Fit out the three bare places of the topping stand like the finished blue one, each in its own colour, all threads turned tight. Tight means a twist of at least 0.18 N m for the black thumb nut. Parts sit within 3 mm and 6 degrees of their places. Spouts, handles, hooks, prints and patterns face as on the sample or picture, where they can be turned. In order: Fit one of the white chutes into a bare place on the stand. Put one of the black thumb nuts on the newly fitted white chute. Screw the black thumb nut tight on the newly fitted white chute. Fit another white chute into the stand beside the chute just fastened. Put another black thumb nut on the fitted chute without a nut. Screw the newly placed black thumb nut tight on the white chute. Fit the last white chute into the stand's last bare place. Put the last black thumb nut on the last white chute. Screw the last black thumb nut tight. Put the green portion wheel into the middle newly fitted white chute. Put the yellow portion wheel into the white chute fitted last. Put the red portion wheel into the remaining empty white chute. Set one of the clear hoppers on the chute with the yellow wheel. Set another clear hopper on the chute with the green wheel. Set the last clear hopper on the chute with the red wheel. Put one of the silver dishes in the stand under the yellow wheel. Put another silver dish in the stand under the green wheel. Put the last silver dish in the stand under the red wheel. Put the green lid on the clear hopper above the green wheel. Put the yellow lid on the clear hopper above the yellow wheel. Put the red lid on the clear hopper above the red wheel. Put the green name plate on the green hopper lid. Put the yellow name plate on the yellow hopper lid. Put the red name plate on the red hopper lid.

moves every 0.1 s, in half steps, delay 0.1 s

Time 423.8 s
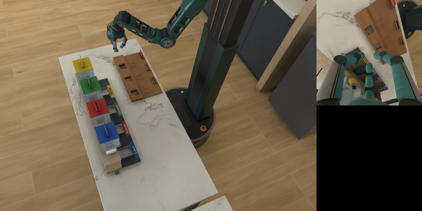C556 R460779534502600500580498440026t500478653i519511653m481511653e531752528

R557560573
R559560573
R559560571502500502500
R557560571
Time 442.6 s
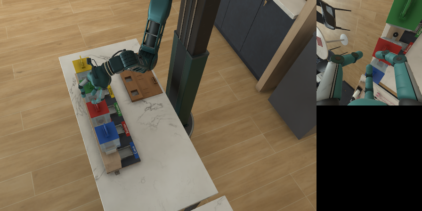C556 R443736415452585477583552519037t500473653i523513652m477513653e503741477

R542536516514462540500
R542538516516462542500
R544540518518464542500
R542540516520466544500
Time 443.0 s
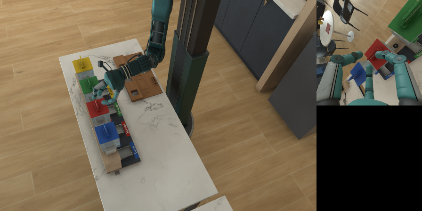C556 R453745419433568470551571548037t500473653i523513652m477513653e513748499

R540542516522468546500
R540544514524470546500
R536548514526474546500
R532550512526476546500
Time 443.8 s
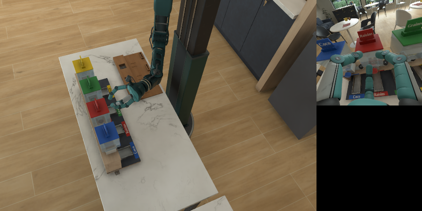C556 R463764423412528463485558580037t500473653i523513652m477513653e517747524

R500580500518492526500
R500594498
R500600498
R500594498
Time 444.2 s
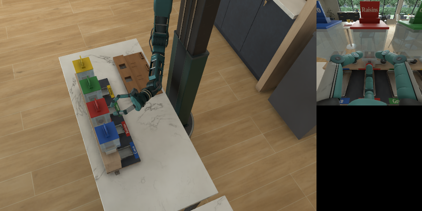C556 R463785423410521461475549584037t500473653i523513652m477513653e517748518

R500574500
R500554500
R500530500
hold
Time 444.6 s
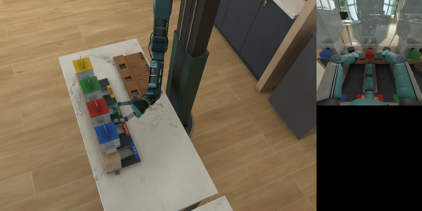C556 R463795423410521461475549584037t500473653i523513652m477513653e516748510

hold
hold
R486504496504500502500
R472508492508502504500
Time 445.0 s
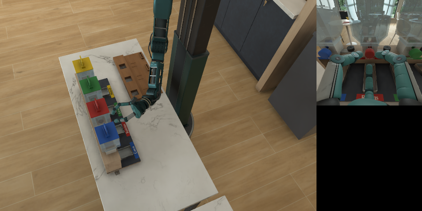C556 R461796423410521462475547585037t500473653i523513652m477513653e516748509

R466508490510502504500
R470506488508502504500
R482504494506500502500
R494500498502500500500
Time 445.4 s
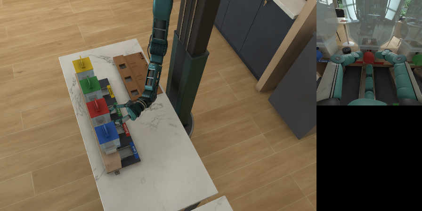C556 R456797421409521464475542587037t500473653i523513652m477513653e515748505

hold
hold
R500500500t500504500i498499500m503498500
Rt500506500i496498500m505497500
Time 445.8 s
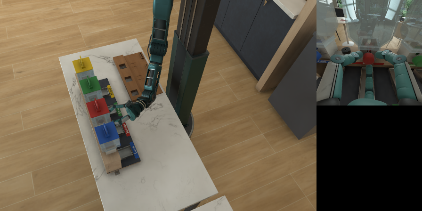C556 R456797421409521464475543587037t500473653i523513652m477513653e515748505

hold
Rt500506500i496498500m505497500
Rt500501500i496498500m504497500
Rt500502499i499500500m501499499
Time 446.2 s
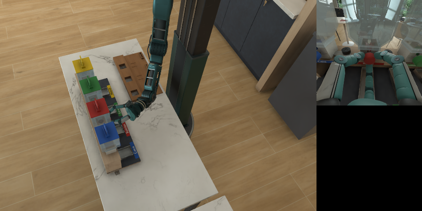C556 R456797421409521464475543587027t500478653i520511653m482510653e515748505

Rt500505498i496497498m505497497
Rt500509496i492495496m509495495
Rt500510495i489493494m512493494
Rt500510496
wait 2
R500500500492502498500
R500500498484504494500
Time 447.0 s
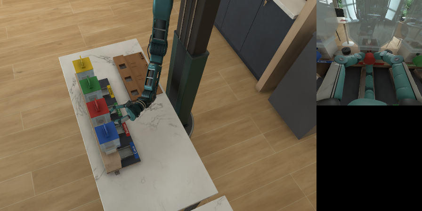C556 R456797421409520464476544586025t500480652i519511652m483510652e515748505

R500500498482506492500
R500500498482506492500
R500500498488504496500
hold
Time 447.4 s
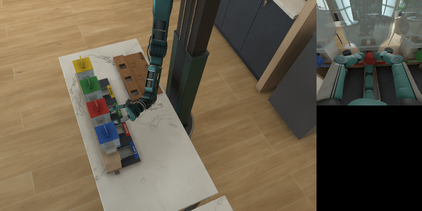C556 R456797420409521465481555581025t500480652i519511652m483510652e514748501

hold
R500500500
Rt500507497i492495496m508495496
Rt500502499i497498499m503498499
Rt500499500i501500500m499500500
Rt500499500i501501500m499501500
Rt500498500i502501500m498501500
Rt500498500i502501500m498501500
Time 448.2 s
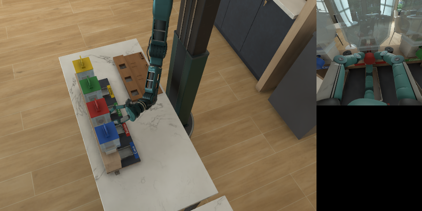C556 R456797420409521465481556581030t500477653i521512652m481511653e514748501

Rt500495500i504502500m496503500
Ri503502500
Ri502501500
hold
hold
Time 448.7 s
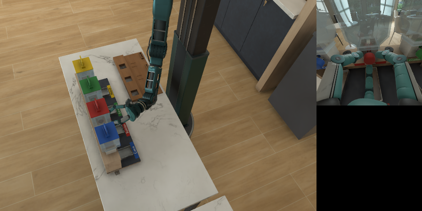C556 R456797420409521465481556581037t500473653i524514652m477513653e514748501

hold
hold
R510498504
R520496508
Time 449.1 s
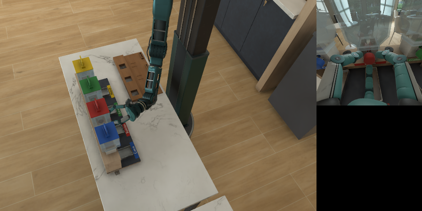C556 R457797421409521465481556581038t500473653i524514652m477513653e514748501

R532492512
R538492514
R532492512
R522494510
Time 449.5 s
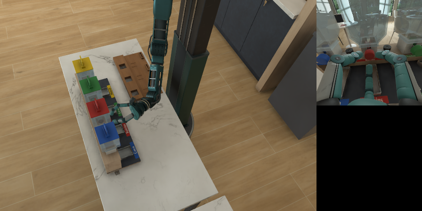C556 R464795423409521465481556581038t500473653i524514652m477513653e516748506

R512496504
hold
R500500500
hold
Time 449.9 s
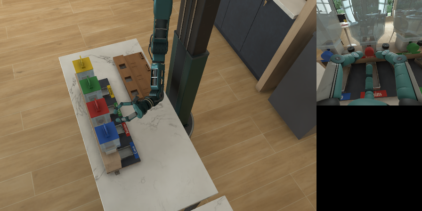C556 R465795424409521465481556581038t500473653i524514652m477513653e516748508

hold
R500494500
R500490500
hold
hold
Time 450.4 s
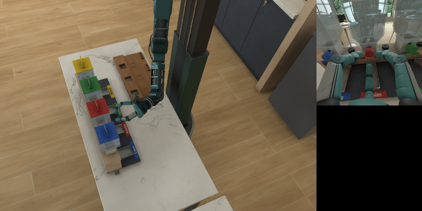C556 R465793424409521465481556581038t500473653i524514652m477513653e516748509

hold
B496500500
B485500500
B474500500
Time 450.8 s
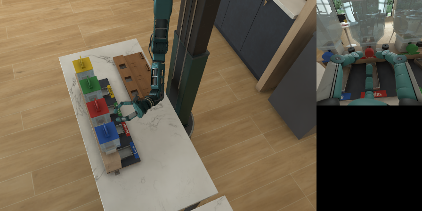C556 R467794424409521465482555581038t500473653i524514652m477513653e518748510

R506496502 B472500500
B483500500
hold
hold
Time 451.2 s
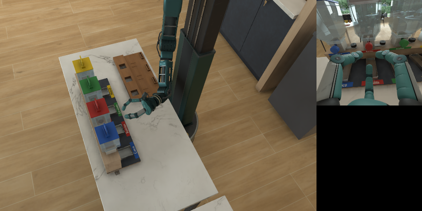C556 R476793428409520465481556581038t500473653i524514652m477513653e525748513

hold
hold
hold
hold
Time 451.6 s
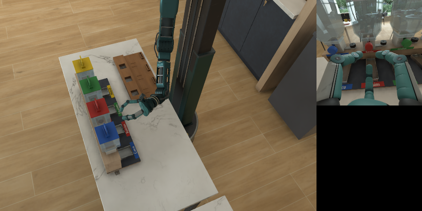C556 R474793428409521465481556581038t500473653i524514652m477513653e525748512

hold
hold
hold
hold
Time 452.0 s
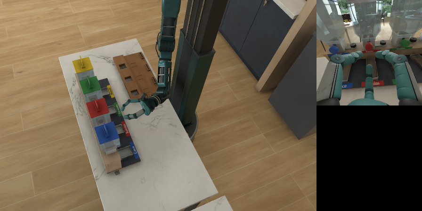C556 R474794428409521465481556581038t500473653i524514652m477513653e525748512

R500498504486502496500
R500498506472506490500
R496500506466508488500
R494502504466508486500
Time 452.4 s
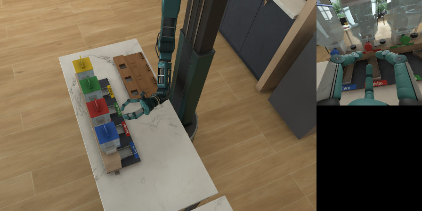C556 R474793429409520465489571569038t500473653i524514652m477513653e525748509

R492502506458508484500
R492502510450510482500
R492500510446512479500
R492498510444514477500
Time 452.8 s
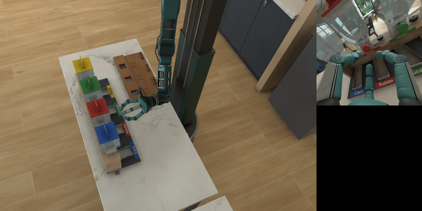C556 R472794430409520464503590544038t500473653i524514652m477513653e525748502

R490500510444514477500
R490500510444514477500
R490500508444514477500
R492500508444512477500
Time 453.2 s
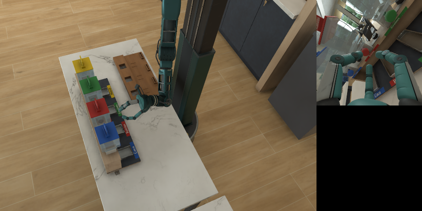C556 R470794432409521464521598503038t500473653i524514652m477513653e526746493

R492500510444512477500
R492500510442514477500
R492500510444514477500
R492502510444512477500
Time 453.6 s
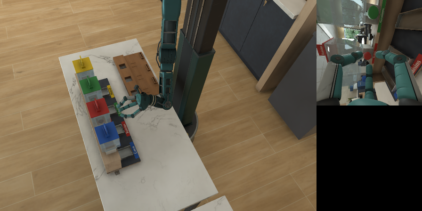C556 R468794434409520463535585461038t500473653i524514652m477513653e526745489

R490502510444512477500
R490500510444512475500
R492500510444512475500
R492500510444512477500
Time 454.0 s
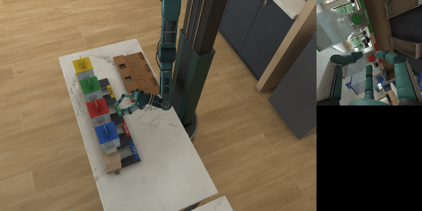C556 R466794437410521463543555428038t500473653i524514652m477513653e525746493

R492500510444514477500
R490500510444514477500
R490502510444512477500
R492500510444512475500
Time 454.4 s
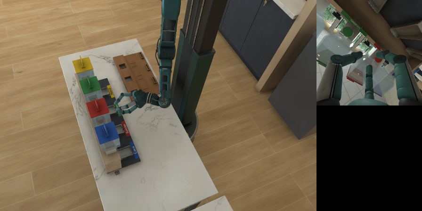C556 R464794439410520463540507408038t500473653i524514652m477513653e525747498

R492500510444512475500
R490500510444512477500
R490500510444512477500
R492500510446512475500
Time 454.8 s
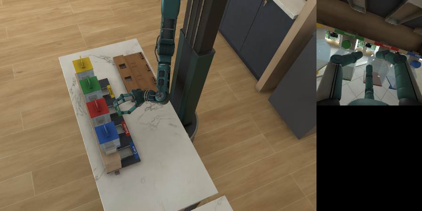C556 R462794441410521462528463412038t500473653i524514652m477513653e524748506

R492500510444512475500
R492500510444512477500
R492502510444512477500
R492502510444512477500
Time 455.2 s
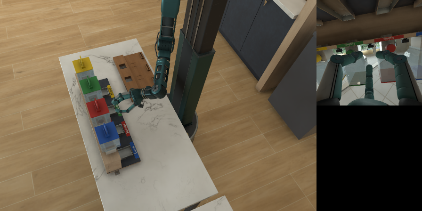C556 R461794443410521462511426433038t500473653i524514652m477513653e525748514

R490500510446512475500
R490500510446510475500
R492500512444510477500
R492500512444512477500
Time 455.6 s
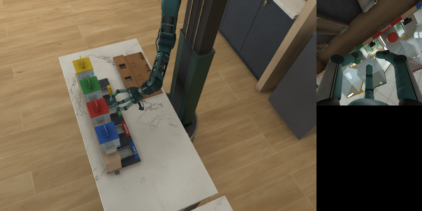C556 R459795445410521461494407464038t500473653i524514652m477513653e527748522

R492500510444512475500
R492500510444512475500
R492500510444512475500
R492502510446510477500
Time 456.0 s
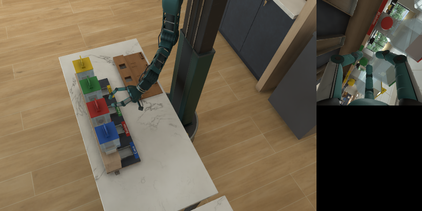C556 R457795447410521461475403505038t500473653i524514652m477513653e531747528

R492502510444510477500
R492502510444512475500
R492500508446512475500
R492500508450510478500
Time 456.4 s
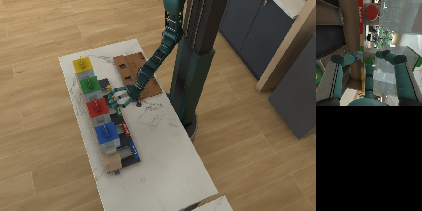C556 R455795449411521461460422549038t500473653i524514652m477513653e536746530

R494500508454508482500
R494500508458508484500
R494500506462508484500
R496502506462508482500
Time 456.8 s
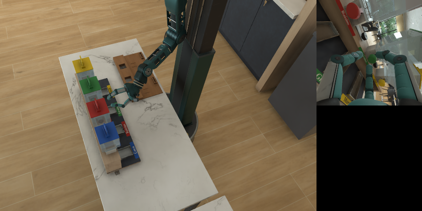C556 R454795451411521460456443569038t500473653i524514652m477513653e540746529

R496500504464508484500
R496500504464508484500
R494500504460508482500
R492500508454510480500
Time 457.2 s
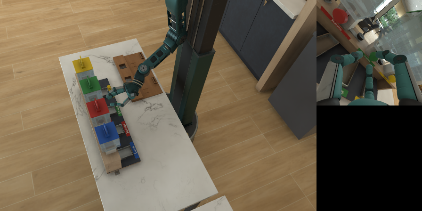C556 R453795452411522460455470584038t500473653i524514652m477513653e541746527

R492498508450510480500
R490498508446512477500
R490498510446512477500
R490498510448512477500
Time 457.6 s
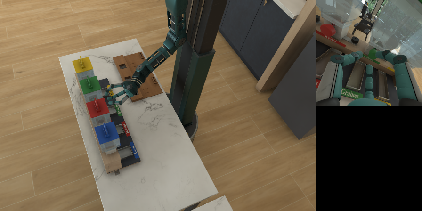C556 R451795454411521459462516591038t500473653i524514652m477513653e540747524

R492500508456510482500
R494500506464508484500
R496500506468508486500
R496500506472508488500
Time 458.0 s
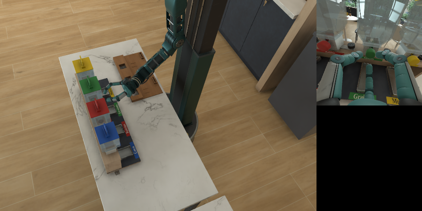C556 R449795456411521459470541586038t500473653i524514652m477513653e537747522

R496500504482504492500
hold
hold
hold
R488504492504502502500
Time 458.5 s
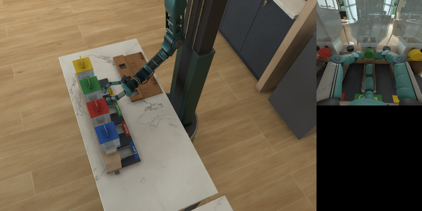C556 R449795456411521459473549583038t500473653i524514652m477513653e536747522

R476506486508504504500
R470508484510504504500
R472506486508504504500
R484504490506502502500
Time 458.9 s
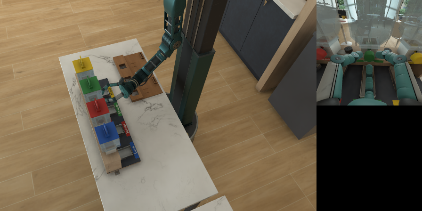C556 R443796453409520463474543586038t500473653i524514652m477513653e531748519

hold
hold
hold
hold
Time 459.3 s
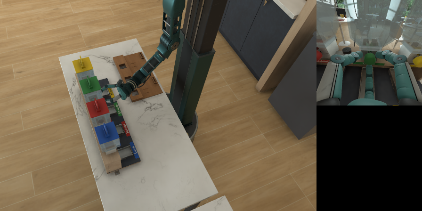C556 R443797453409521463474542587038t500473653i524514652m477513653e531748518

hold
Rt500506500i495497500m505497500
Ri491495500
Ri496498500
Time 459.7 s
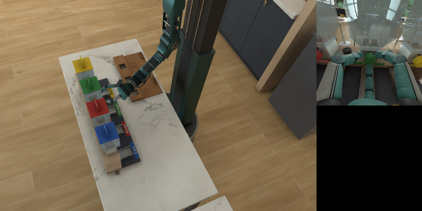C556 R443797453409521463474542587030t500477653i520512653m480512653e531748518

Rt500506500i496497500m505497500
Rt500503499i497498499m503498499
Rt500506497i492495496m508496496
Ri491495495m508495495
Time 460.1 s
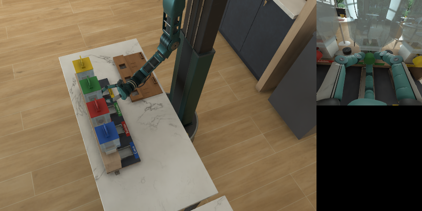C556 R443797453409521463474542587026t500479653i519511653m481511653e531748518

hold
hold
Ri492496497m507496497
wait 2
R498500500492502496500
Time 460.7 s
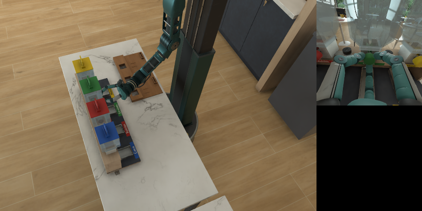C556 R443797453409521463474543587025t500479652i518511652m482510652e531748518

R498500498484504494500
R498500496482506494500
R498500496484506494500
R500500498490504496500
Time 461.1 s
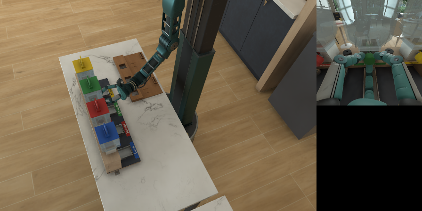C556 R442797452409521464480553582025t500479652i518511652m482510652e529748517

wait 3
Ri491495496m508496497
Rt500503499i495497498m504498498
Rt500501500i500500501m501500500
Rt500499500i501501500m499500500
Rt500498500i501501500m499501500
Rt500497500i502501500m498501500
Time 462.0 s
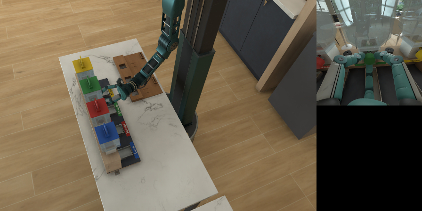C556 R443797452409520464480554582028t500478652i520512653m480511653e529748517

Rt500497500i502501500m497501500
Rt500497500i503502500m497502500
hold
Rt500498500
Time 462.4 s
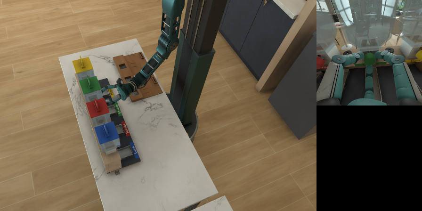C556 R443797452409521464480554582035t500475652i523513653m478513653e528748517

Rt500498500
hold
hold
hold
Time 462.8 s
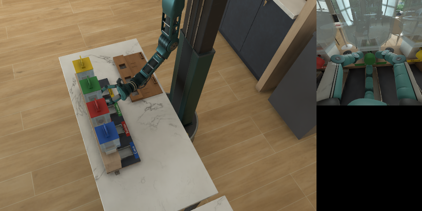C556 R443797452409521464480554582037t500474652i523514653m477513653e529748517

R510498504t500499501
R520496508
R532494512t500499500
R536490514
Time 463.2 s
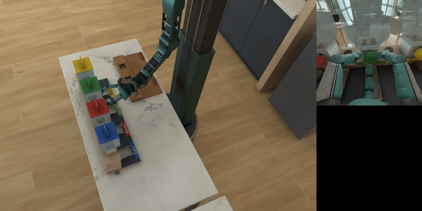C556 R446796454409521464480554582037t500473653i523514653m477513653e532748520

R532492514
R522494510500498500500m499500500
R512496506
hold
